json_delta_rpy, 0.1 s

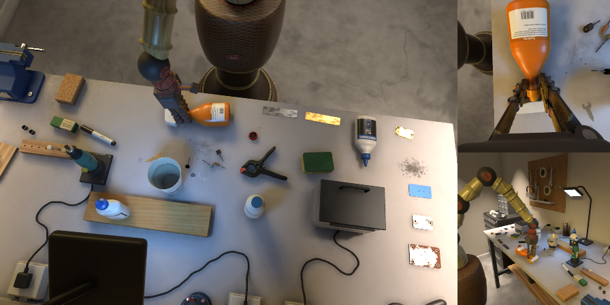R 547 -124 32, -2 15 -99, 99 11 0, 30. Camera 1000 91 988, -33 -5 -94, -14 99 0

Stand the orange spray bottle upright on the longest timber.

{"arm": {"position": {"x": -0.3, "y": 2.3, "z": 7.5}, "rotation": {"roll": -3.0, "pitch": -0.2, "yaw": 0.2}, "grip": 0.14}}
